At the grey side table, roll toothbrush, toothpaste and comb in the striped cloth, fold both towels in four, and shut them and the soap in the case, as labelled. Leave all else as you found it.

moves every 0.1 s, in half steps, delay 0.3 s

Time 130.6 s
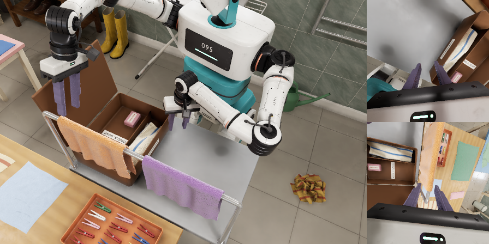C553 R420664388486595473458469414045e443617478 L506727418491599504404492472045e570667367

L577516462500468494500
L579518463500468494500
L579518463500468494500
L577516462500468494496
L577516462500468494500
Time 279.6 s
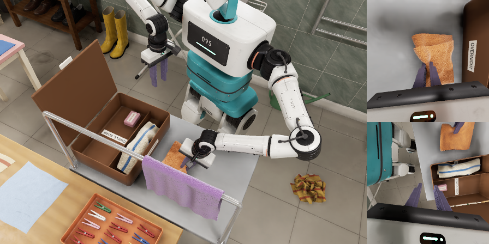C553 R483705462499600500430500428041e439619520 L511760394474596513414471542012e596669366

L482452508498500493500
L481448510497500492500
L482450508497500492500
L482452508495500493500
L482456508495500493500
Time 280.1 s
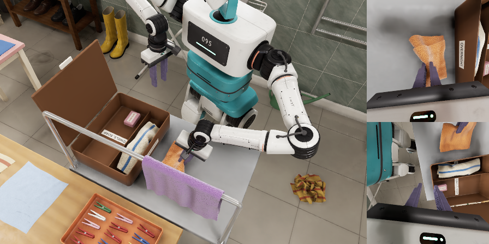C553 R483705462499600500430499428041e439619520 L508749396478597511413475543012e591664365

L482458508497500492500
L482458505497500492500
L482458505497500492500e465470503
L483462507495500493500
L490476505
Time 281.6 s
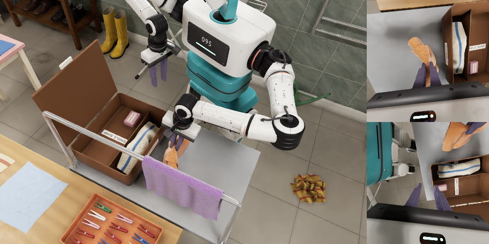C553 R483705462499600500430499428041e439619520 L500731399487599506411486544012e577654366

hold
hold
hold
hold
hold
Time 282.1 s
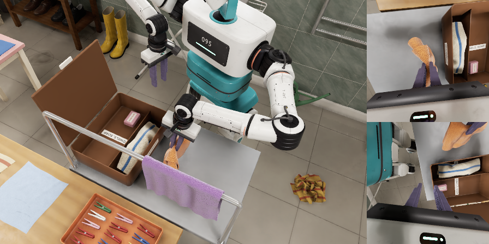C553 R483705462499600500430499428041e439619520 L500731399487599506411486544012e577654366

hold
hold
hold
hold
hold
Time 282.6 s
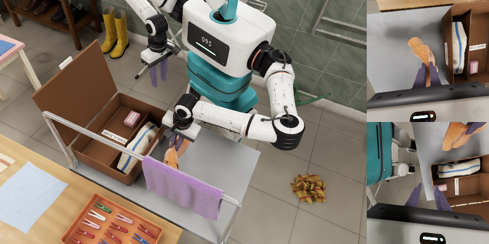C553 R483705462499600500430499428041e439619520 L500731399487599506411486544012e577654366

hold
hold
hold
hold
hold
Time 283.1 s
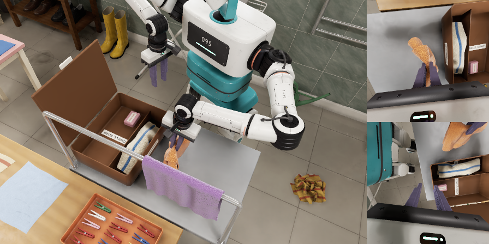C553 R483705462499600500430499428041e439619520 L500731399487599506411486544012e577654366

hold
hold
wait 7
L487472499501500501500
L476444500503500503500
L472432502503500503500
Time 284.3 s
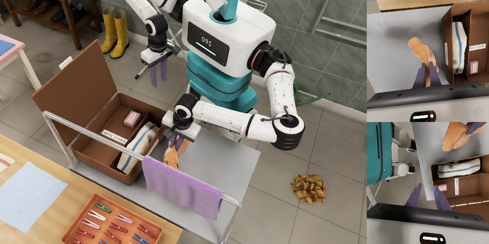C553 R483705462499600500430499428041e439619520 L500731399487599506411486544012e577654366

L470434503502500504500
L470434500503500505500
L466436502503500505500
L449454508503500508500e471480509
L430474518505500510500e458488511
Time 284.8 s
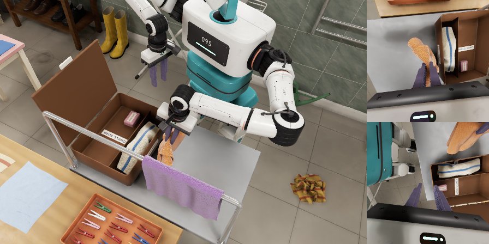C553 R483705462499600500430499428041e439619520 L494716400484598508412482543012e575649367

L422484521505500512500e450494514
L421484523505500512500
L420482520505500512500
L421484523506500514500
L418500526506500514500
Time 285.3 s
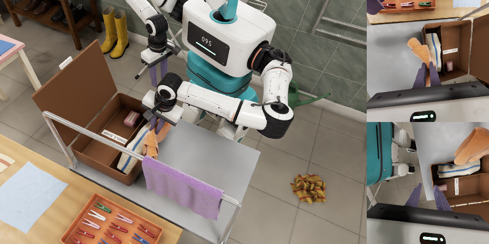C553 R483705462499600500430500428041e439619520 L477707403477596512413474542012e563646371

L418514529505500512500
L417520530505500512500
L417520530505500512500
L418520529505500512500
L418522529505500512500
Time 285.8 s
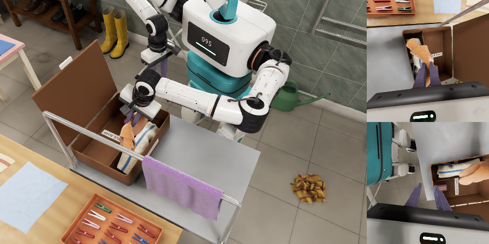C553 R483705462499600500430499428041e439619520 L455706411468593517417463541011e547649377

L425534530503500511500
L435548528502500510500
L441558527503498508500
L445554526503498508500
L466534517502500507500
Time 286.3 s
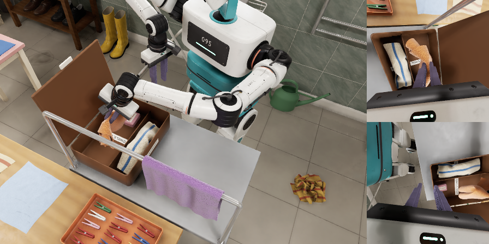C553 R483705462499600500430499428041e439619520 L434714419460589521420455540011e533657387

hold
hold
hold
hold
hold
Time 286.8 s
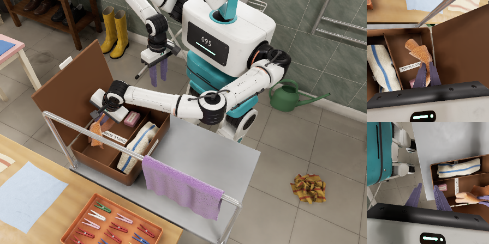C553 R483705462499600500430499428041e439619520 L425723423456587522422451538011e528662392

L500500500500500503500
hold
L500500500501500501500
hold
hold
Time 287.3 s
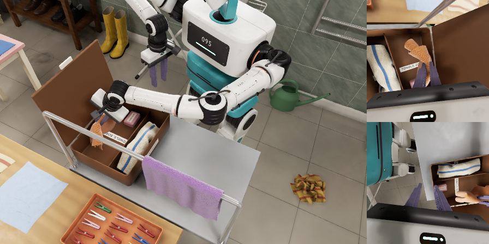C553 R483705462499600500430499428041e439619520 L425723423456587522422450539011e528662392

hold
hold
hold
hold
hold
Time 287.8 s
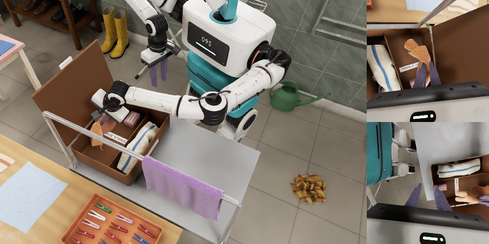C553 R483705462499600500430499428041e439619520 L425723423456587523422450538011e528662392

hold
hold
hold
hold
hold
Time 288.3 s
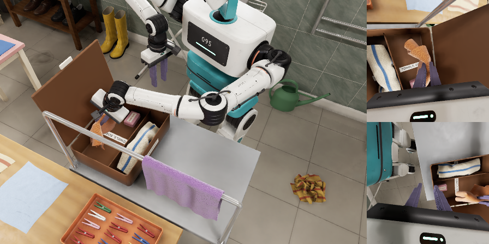C553 R483705462499600500430499428041e439619520 L425723423456587523422450538011e528662392

hold
hold
hold
hold
hold
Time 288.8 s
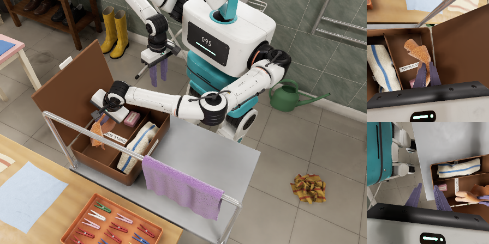C553 R483705462499600500430499428041e439619520 L425723423456587523422450538011e528662392

hold
hold
hold
hold
hold
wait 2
